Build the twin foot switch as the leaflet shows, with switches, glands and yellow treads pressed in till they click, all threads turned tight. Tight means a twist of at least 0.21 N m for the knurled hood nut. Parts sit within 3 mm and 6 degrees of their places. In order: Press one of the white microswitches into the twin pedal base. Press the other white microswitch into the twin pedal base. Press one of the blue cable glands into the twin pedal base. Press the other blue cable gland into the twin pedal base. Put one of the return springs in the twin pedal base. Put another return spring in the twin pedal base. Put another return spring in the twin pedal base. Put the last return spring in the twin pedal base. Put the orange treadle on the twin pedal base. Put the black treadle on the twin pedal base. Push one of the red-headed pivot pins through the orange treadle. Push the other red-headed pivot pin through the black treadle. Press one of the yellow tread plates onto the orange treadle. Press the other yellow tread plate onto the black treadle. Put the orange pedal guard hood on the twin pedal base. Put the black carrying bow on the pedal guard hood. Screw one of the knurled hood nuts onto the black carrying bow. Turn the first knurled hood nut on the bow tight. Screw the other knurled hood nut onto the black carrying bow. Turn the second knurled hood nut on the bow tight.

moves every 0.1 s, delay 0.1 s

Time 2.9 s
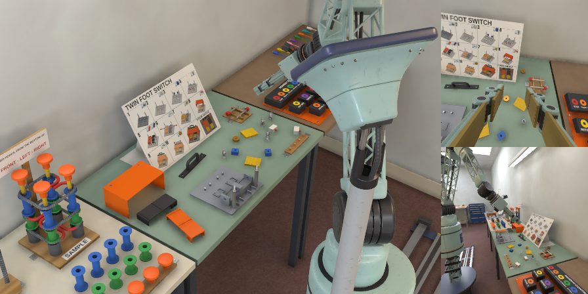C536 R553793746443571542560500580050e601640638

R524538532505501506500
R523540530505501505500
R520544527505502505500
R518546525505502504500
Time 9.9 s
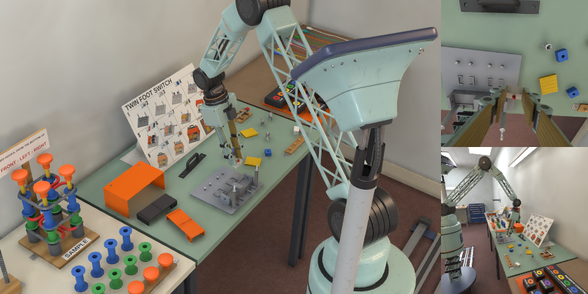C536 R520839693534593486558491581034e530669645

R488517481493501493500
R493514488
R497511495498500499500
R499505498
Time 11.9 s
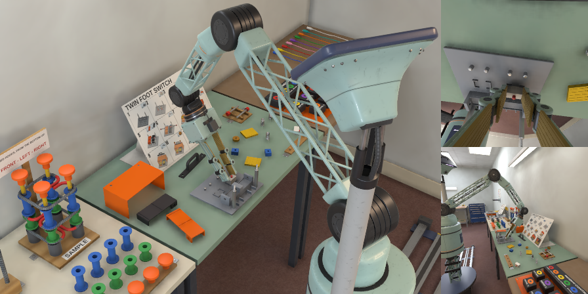C536 R515849686547582467558500581034e519688654

R500509500
R500511500
R500512499
R500513499
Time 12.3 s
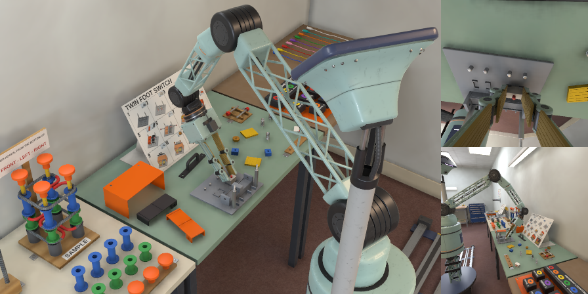C536 R515850686548581466558500581034e519690655

hold
hold
R501508499
R501504499
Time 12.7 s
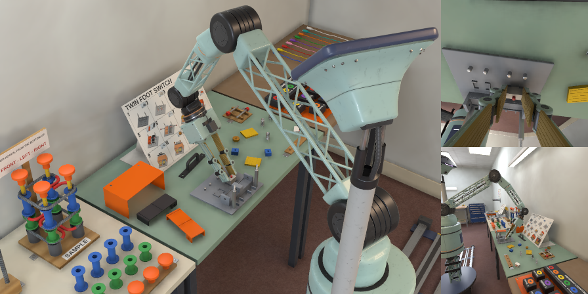C536 R515850686548581466558500581034e518690655

R500500499
R500497499
R500496499
hold
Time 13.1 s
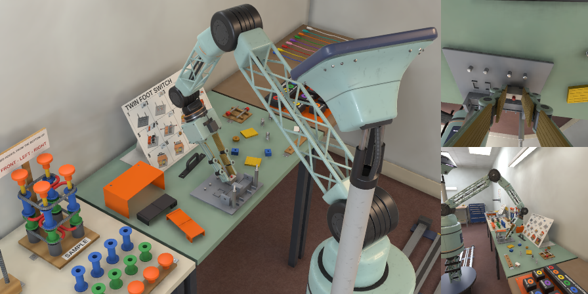C536 R515850686547582467558500581034e519688654

hold
R500496499499500499511
hold
hold
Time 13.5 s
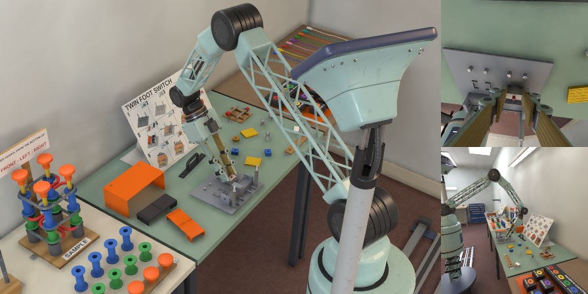C536 R515850686547582467558500582034e519688654

R500497500
R500501501500500500500
hold
R500500500
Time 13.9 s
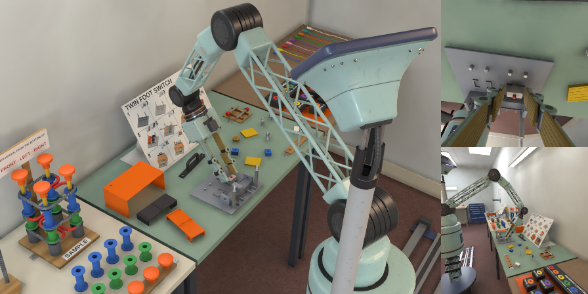C536 R515849686547582467558500582046e519688654

hold
hold
R500492500
R501484501500500501496
R506480506501500503500
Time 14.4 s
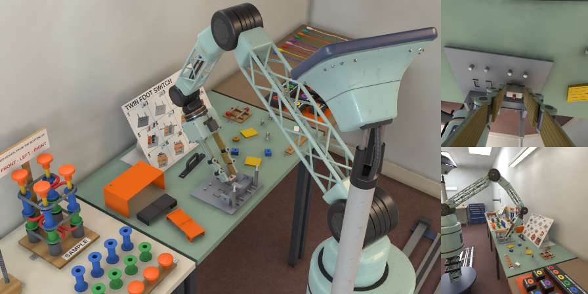C536 R515847686547582467558500582046e520685653

R513482514501499506500
R522484523502498511500
R529486530503497515500
R533489534504497517500
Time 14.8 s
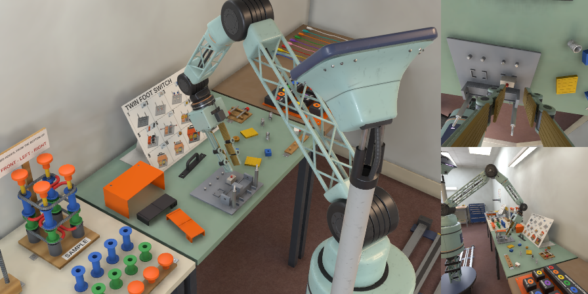C536 R522840693538588470556504583042e534675653

R535491536505496518500
R535493536506496518500
R535494536506496517500
R535496537506496517500
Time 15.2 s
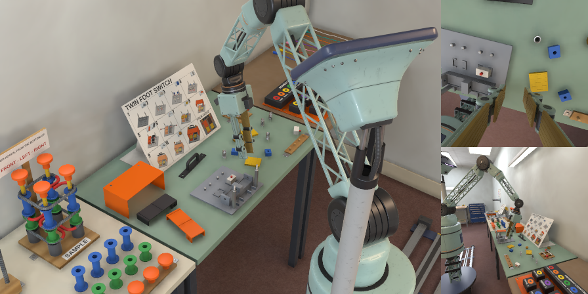C536 R536836709515596478549513586042e557665656

R535497537507496517500
R535498536508496517500
R535499536508496517500
R535500536508496517500
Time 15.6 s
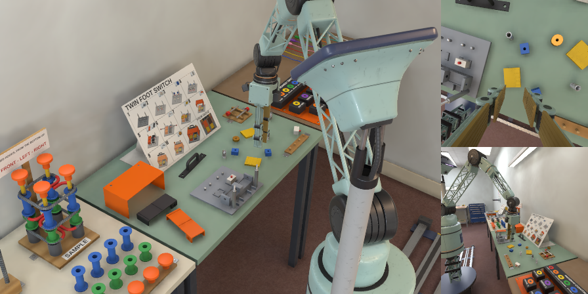C536 R549835722494599485540516590042e573663659

R535501536508496517500
R535503536508496517500
R535504537509496517500
R534505537509497517500
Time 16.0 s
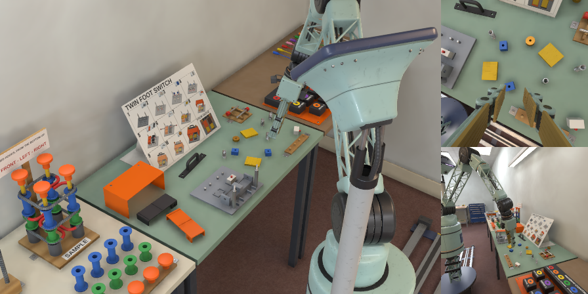C536 R567835740469595495529515594042e599668667

R534506536509497517500
R534508536510497517500
R532509535510497517500
R529510532510498516500
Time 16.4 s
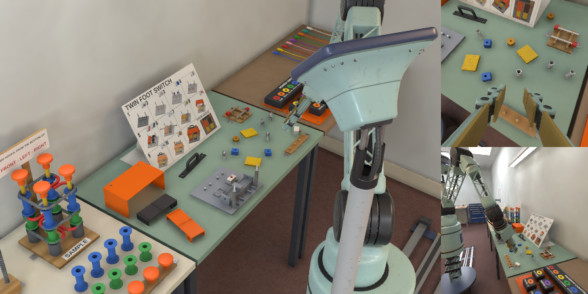C536 R581838755447585503521509597042e620680675

R526512529509498514500
R520513523507499511500
R514513517506500509500
R508512510
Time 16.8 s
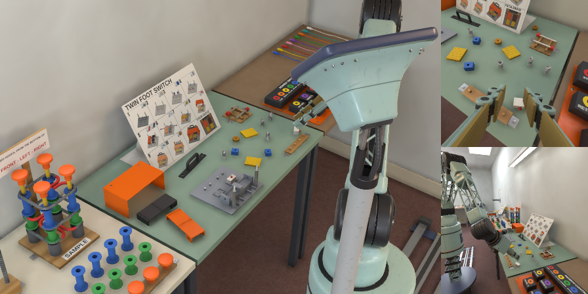C536 R592843767433574509516502599042e633694681

R504509505502501503500
R500506502
hold
R499500500501500500500
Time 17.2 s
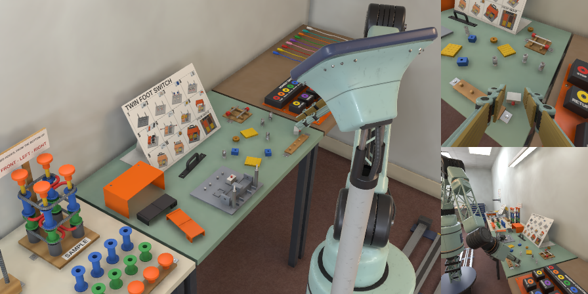C536 R594846769430571511517501599042e635698683

hold
hold
R499506500
R499513500500499500500
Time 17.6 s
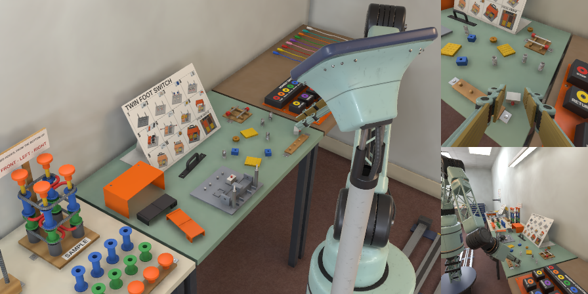C536 R594846769430571512517500599042e635698683

R499516500
R500514500
R501510500
R501507500
